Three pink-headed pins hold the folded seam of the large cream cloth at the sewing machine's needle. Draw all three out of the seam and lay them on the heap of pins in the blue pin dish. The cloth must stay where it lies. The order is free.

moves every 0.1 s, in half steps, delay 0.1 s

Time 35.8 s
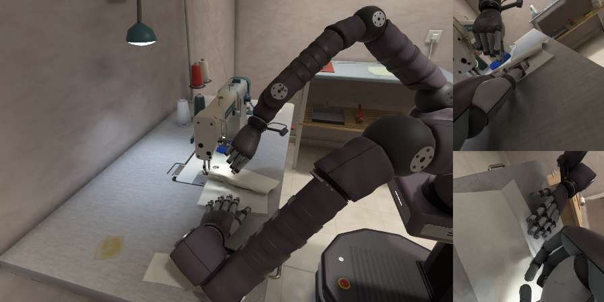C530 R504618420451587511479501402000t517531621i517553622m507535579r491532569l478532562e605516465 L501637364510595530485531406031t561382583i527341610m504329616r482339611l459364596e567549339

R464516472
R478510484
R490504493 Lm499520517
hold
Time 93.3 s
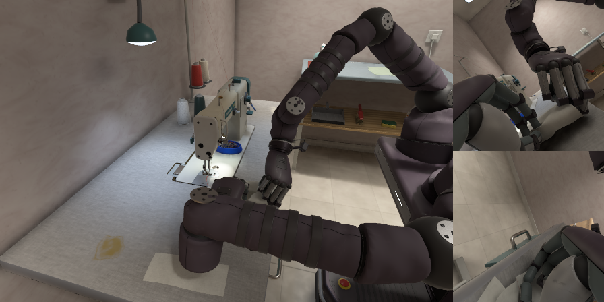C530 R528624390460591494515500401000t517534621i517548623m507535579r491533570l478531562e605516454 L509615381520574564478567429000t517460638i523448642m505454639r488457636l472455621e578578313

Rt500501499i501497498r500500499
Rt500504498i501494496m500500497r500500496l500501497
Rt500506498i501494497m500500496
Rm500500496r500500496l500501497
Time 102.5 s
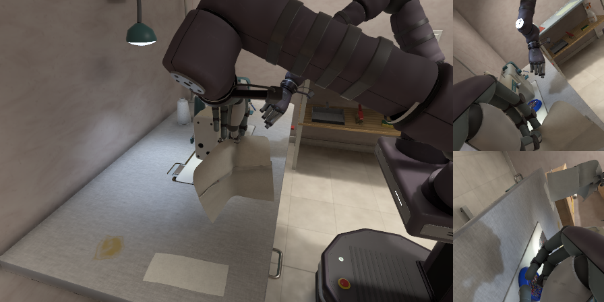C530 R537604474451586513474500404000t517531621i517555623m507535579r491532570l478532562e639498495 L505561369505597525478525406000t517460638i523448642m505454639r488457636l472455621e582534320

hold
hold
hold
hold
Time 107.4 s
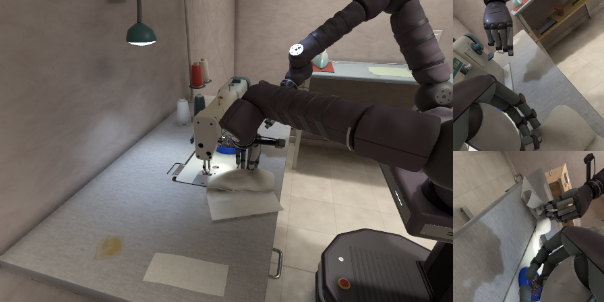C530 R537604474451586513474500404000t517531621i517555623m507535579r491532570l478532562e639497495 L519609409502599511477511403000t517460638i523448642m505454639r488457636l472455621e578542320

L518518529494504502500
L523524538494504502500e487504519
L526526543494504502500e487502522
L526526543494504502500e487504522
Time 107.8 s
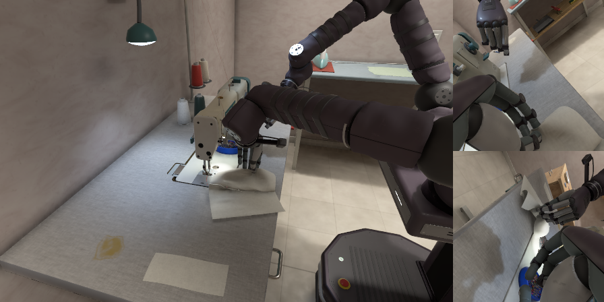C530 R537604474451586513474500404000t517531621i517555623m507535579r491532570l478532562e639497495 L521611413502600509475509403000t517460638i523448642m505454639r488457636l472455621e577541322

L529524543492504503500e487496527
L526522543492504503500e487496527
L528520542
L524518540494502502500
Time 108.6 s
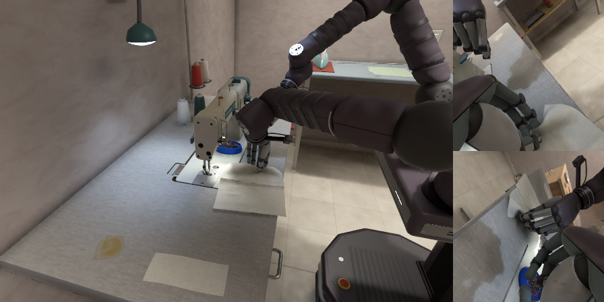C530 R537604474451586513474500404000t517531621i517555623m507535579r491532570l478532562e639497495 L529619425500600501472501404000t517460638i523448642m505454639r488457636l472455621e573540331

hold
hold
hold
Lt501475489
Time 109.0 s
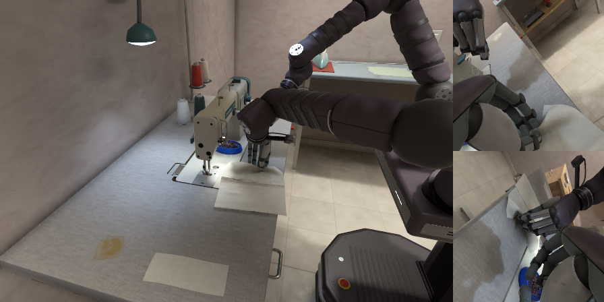C530 R537604474451586513474500404000t517531621i517555623m507535579r491532570l478532562e639497495 L529619427500600501472501404000t517460638i523448642m505454639r488457636l472455621e573540331

L502500499t500482493i497514494m500503499r499497500l500497500
Lt499506500i498497498m499488501r499487501l500484501
Lt498525501i499484499m500480501r499474501l500473500
Lt498530502i499482499m500480501r500479500
L503498500t499524501i500482500m500484501r501489499
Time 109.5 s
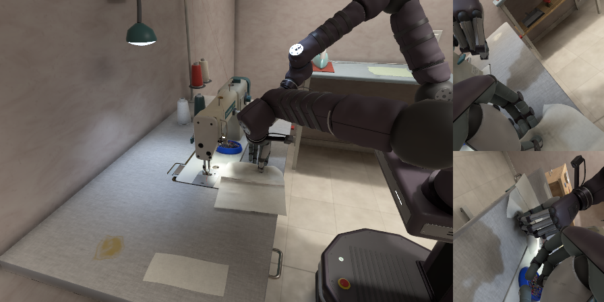C530 R537604474451586513474500404000t517531621i517555623m507535579r491532570l478532562e639497495 L529620426500600501472501404019t516474639i521440640m504440640r487438637l472435621e573540331

Lt500508500i500493500r501493499l500494500
hold
Lm500499500
hold
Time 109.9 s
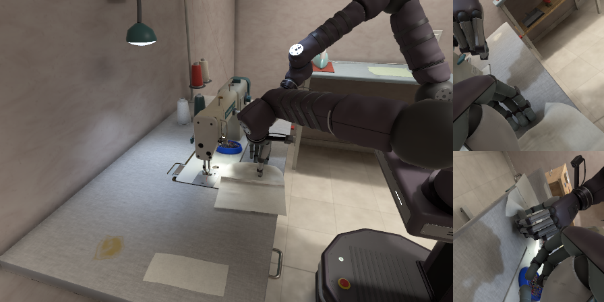C530 R537604474451586513474500404000t517531621i517555623m507535579r491532570l478532562e639497495 L529620426500600501472501404045t515488639i521428640m504428641r488428636l472425621e573540331

L502490499
L502482499
L502472499
L500466497
L499458491
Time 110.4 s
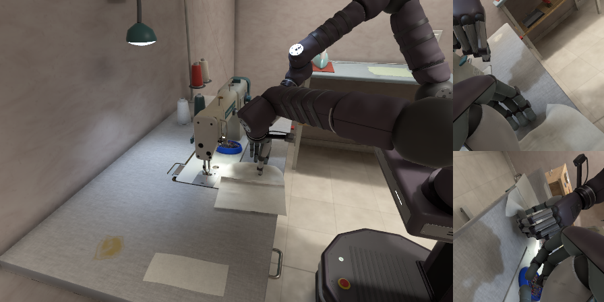C530 R537604474451586513474500404000t517531621i517555623m507535579r491532570l478532562e639497495 L529617426500600501472501404045t515488639i521428640m504428641r488428636l472425621e574539331

L498456487
L499466488
hold
hold
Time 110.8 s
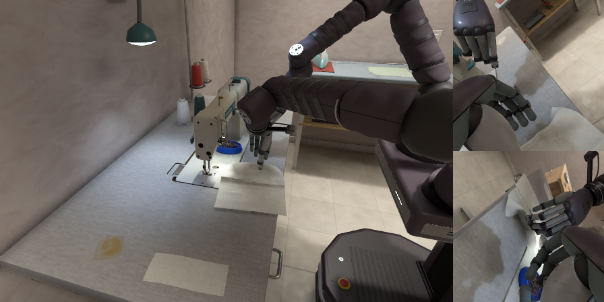C530 R537604474451586513474500404000t517531621i517555623m507535579r491532570l478532562e639497495 L529611425500600501472501404045t515488639i521428640m504428641r488428636l472425621e575536330

hold
L496496481502496499500
L491494457504492499500
L481490423510486497500e528510440
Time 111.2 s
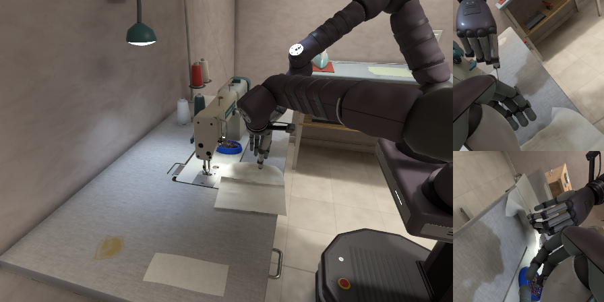C530 R537604474451586513474500404000t517531621i517555623m507535579r491532570l478532562e639497495 L528610422500600502474502404045t515488639i521428640m504428641r488428636l472425621e576536328

L476490399512482496500e539514425
L471494382515478494500
L469498379515476494500
L469504379515476494500
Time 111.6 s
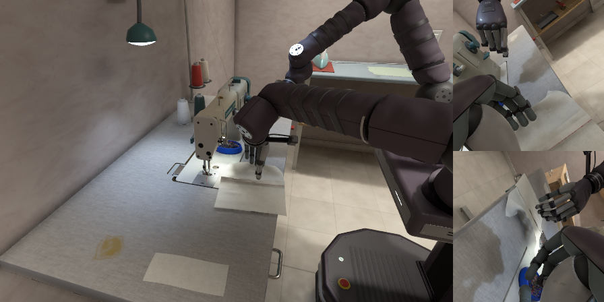C530 R537604474451586513474500404000t517531621i517555623m507535579r491532570l478532562e639498495 L524609407502600509483509402045t515488639i521428640m504428641r488428636l472425621e581537319

L469510379514478495500
L469514379514478495500
L467518380514478495500e536542444
L469518386514480495500e531546450
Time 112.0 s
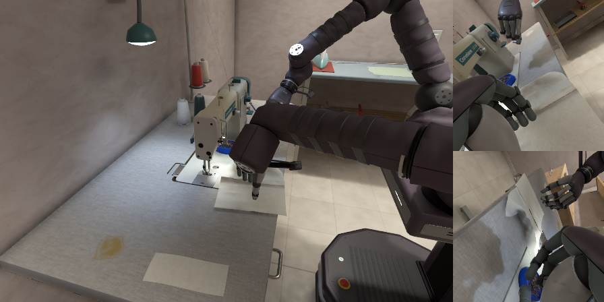C530 R537604474451586513474500404000t517531621i517555623m507535579r491532570l478532562e639498495 L519611388503598518497518402045t515488639i521428640m504428641r488428636l472425621e589541307

L472518394512482496500e528544457
L477514410510484497500
L483512429508486497500
L490506455
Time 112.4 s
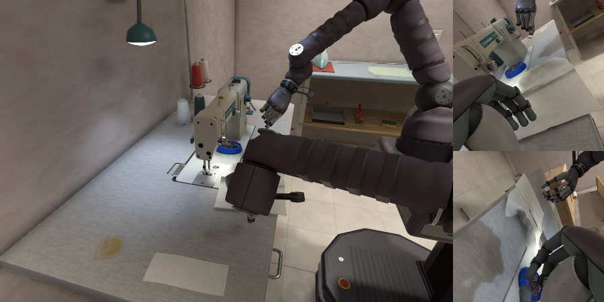C530 R537604474451586513474500404000t517531621i517555623m507535579r491532570l478532562e639498495 L514614371503597525507525403045t515488639i521428640m504428641r488428636l472425621e594548299

L495502479502496499500
hold
L501498502
hold
hold
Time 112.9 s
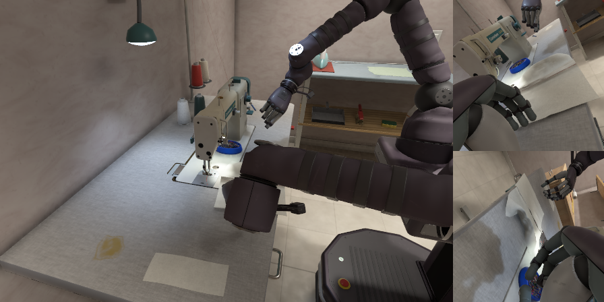C530 R537604474451586513474500404000t517531621i517555623m507535579r491532570l478532562e639498495 L513615367503596527510526404045t515488639i521428640m504428641r488428636l472425621e596550298

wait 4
Lt505497501i500495501m500499500
Lt535478499i501477502m500487503r499494502l500499500
Lt558452484i503444493m500450504r498472504l498488500
Lt556429463i505429477m500421490r496442497l495472498
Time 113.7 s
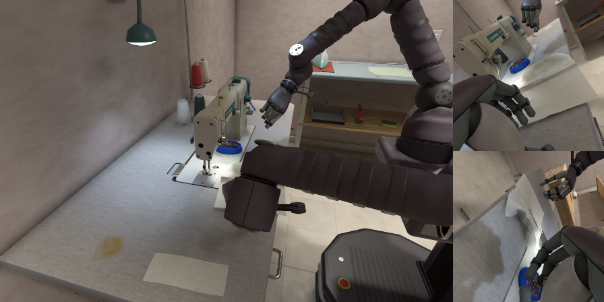C530 R537604474451586513474500404000t517531621i517555623m507535579r491532570l478532562e639498495 L513615367503596527510526404045t537477641i522413643m504420643r487424637l472424621e596550298

Lt520421449i504439468m500422474r495425477l491457488
Lt489437455m500452473r497443473l489454477
Lt479465476i501489489
Lt487487492i500497497m500494493r500491491
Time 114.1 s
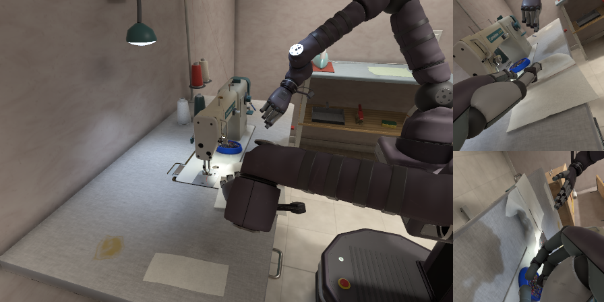C530 R537604474451586513474500404000t517531621i517555623m507535579r491532570l478532562e639498495 L513615367503596527510526404036t571388585i527342612m504333620r482344616l461373605e596550298

Lt494497499l498495495
R499500491 L501500502t498499501i500499499
R490502473500498497500 L501506502t499500500
R477508445500496497500 L501512502
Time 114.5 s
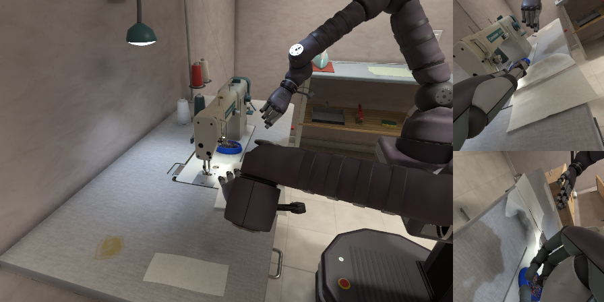C530 R537604473451586513474500404000t517531621i517555623m507535579r491532570l478532562e639498495 L513615367503596527510526404031t561382583i527341610m504330616r482339611l458364596e596550298

R464512417499494496500 L502520499
R456514399499492496500 L502524499
R452516387498492494500 L503526498
R451516385498492494500 L502526499
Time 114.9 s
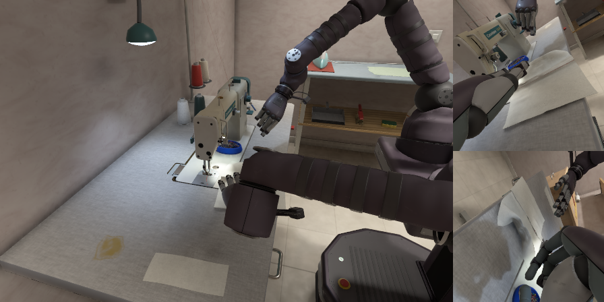C530 R531606459454588511477500403000t517531621i517555623m507535579r491532570l478532562e632499490 L513618367503596527510526404032t561382582i527341610m504329616r482339611l458364596e595551298

R451516382498492494500 L502524499
R451518385499492496500 L502524499
R449522386499492496500 L502524499
R446528388499492496500e433542422 L502526499
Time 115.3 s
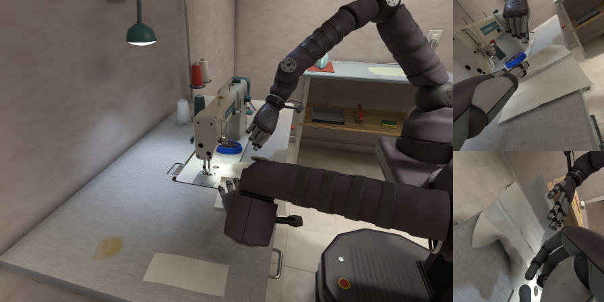C530 R523609440457590508481500402000t517531621i517555623m507535579r491532570l478532562e621503480 L513623366503596527510526404032t561382582i527341610m504329616r482339611l458364596e595553297

R442534394499492496500e432550421 L502526499
R443538401e435556424 L502524499
R446540413499496498500e442560434 L502522499
R457534430499496498500 L502520499
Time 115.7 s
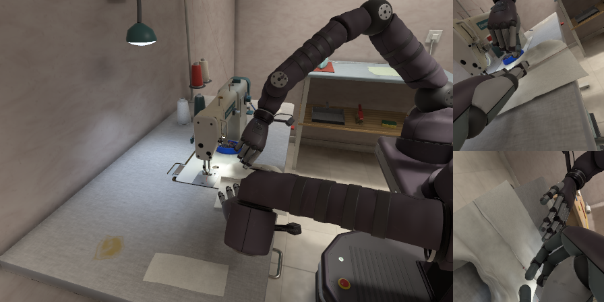C530 R512616420459591507486501401000t517531621i517555623m507535579r491532570l478532562e607513464 L512628366503596527510526404032t561382582i527341610m504329616r482339611l458364596e594556297

R467526448 L502516499
R479514468
R490506483
L501500502
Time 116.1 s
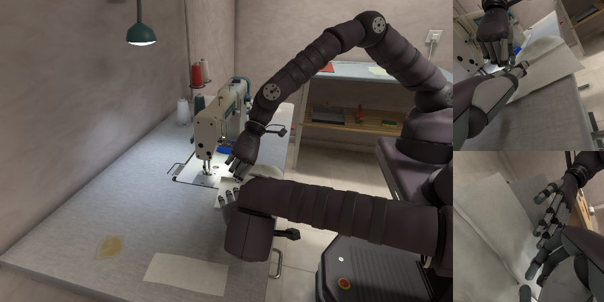C530 R507620413460592506487501401000t517531621i517555623m507535579r491532570l478532562e603518459 L512630366503596527510526404032t561382582i527341610m504329616r482339611l458364596e594558297

hold
hold
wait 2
L503502500
L503506500
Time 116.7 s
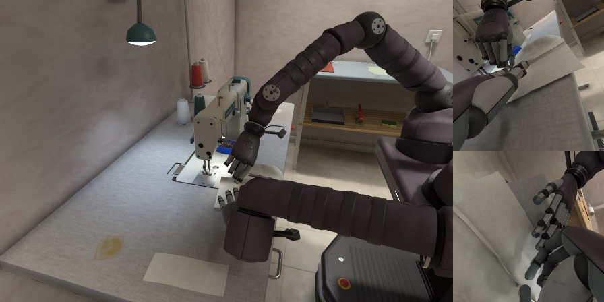C530 R507620413460591506487500401000t517531621i517555623m507535579r491532570l478532562e603519458 L512631366503596527510526404032t561382582i527341610m504329616r482339611l458364596e594558297

L503508500
L501510502
L501510502
L501510502
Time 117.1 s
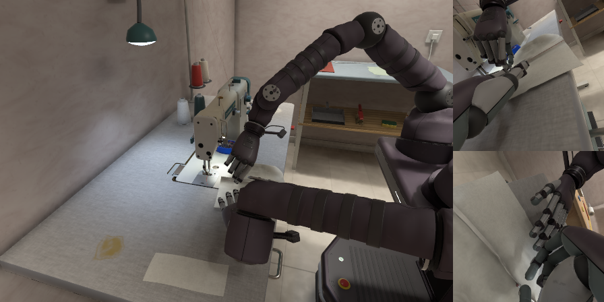C530 R507620413460591506487500401000t517531621i517555623m507535579r491532570l478532562e603519458 L512632366503596527510526404032t561382582i527341610m504329616r482339611l458364596e593559297

L503508500
L503508500
L503510500
L501510502
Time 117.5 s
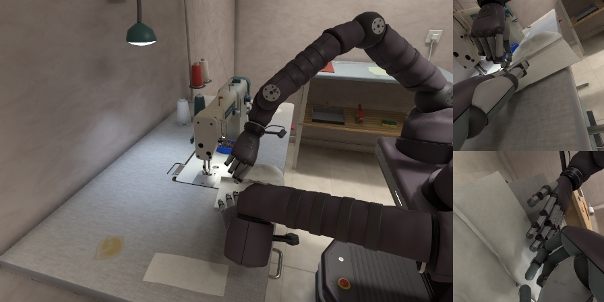C530 R507620413460591506487500401000t517531621i517555623m507535579r491532570l478532562e603519458 L512634366503596527510526404032t561382582i527341610m504329616r482339611l458364596e593560297

L501510502
L501510502
L503510500m500501502
L503510500500500500500
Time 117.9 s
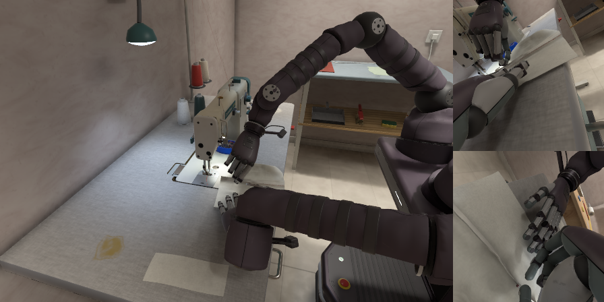C530 R507620413460591506487500401000t517531621i517555623m507535579r491532570l478532562e603519458 L512636366503596527510527404032t561382582i527341610m504328614r482338610l458364596e593561297

Lr499501502
Lm500504505
Lr499503503
Lm500505506
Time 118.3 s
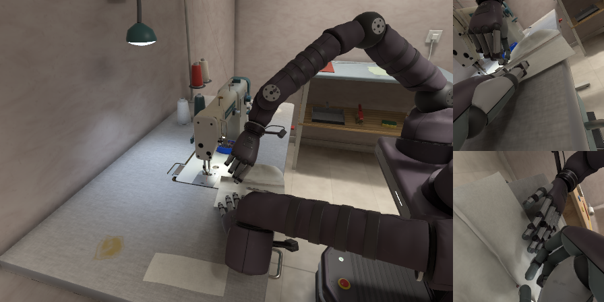C530 R507620413460591506487500401000t517531621i517555623m507535579r491532570l478532562e603519458 L512637366502596529510528405033t561382582i527340610m504326613r482337609l458364596e593562297

Lm501506507
Lr500503504
L503504500m501507507r500503504
R502500503 L503506500m501507508
R505504506 Lr500504504
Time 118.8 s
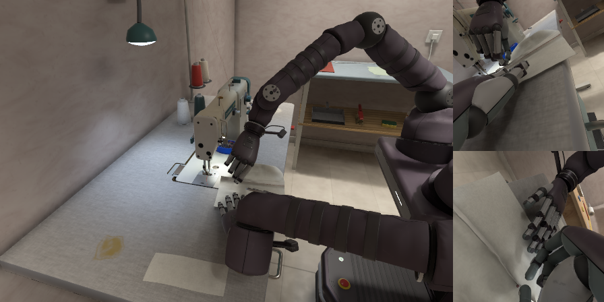C530 R507620413460591506487500401000t517531621i517555623m507535579r491532570l478532562e603519458 L512637366502596529510529405033t561382582i527341610m504328614r482338610l458364596e593563297

R505508506 Lm500507508
R504510505 L504506499
R503510500 L504508499m500508509
R503510500 Lm500508509
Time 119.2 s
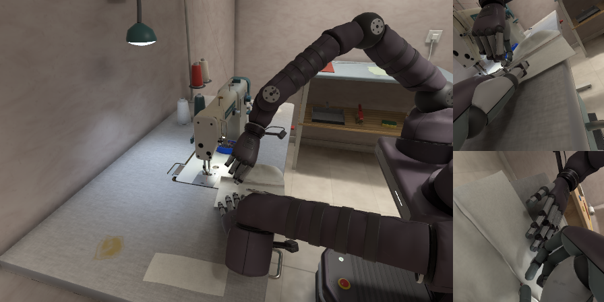C530 R507622413460591506487500401000t517531621i517555623m507535579r491532570l478532562e602519459 L512637366502595530510529405033t561382582i527341610m504328614r482338610l458364596e593563297

Lm500509509r500504505
Lm500509510
Lm500510510r500505505
R501498502 Lm500510510r500505505
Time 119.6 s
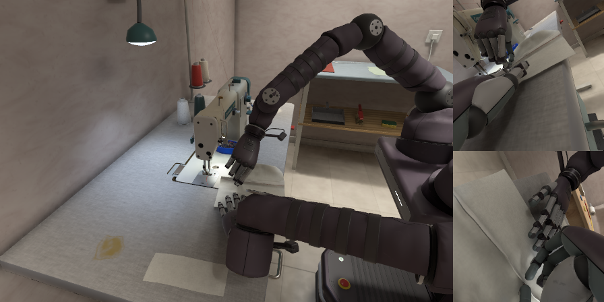C530 R507623413460591506487500401000t517531621i517555623m507535579r491532570l478532562e602520459 L512637366502595530510530405033t561382582i527341610m504328614r482338610l458364596e593563297

Lm500510511
hold
Rt500495500i500503499 Lm500510511
R501496502497500500500 Lr500505505
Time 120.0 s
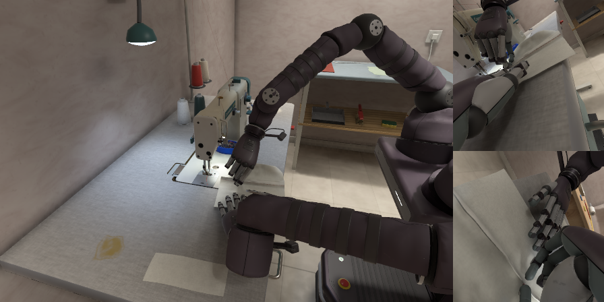C530 R507623413460591506487500401000t517530621i517555623m507535579r491532570l478532562e602520459 L512637366502595530510530405032t561382582i527341610m504328615r482339610l458364596e593563297

R502494503t499493501i499506500 Lm501511511
Rt499494500i499506500
R504498505t499496500 Lm501511511r500504505
R502504503
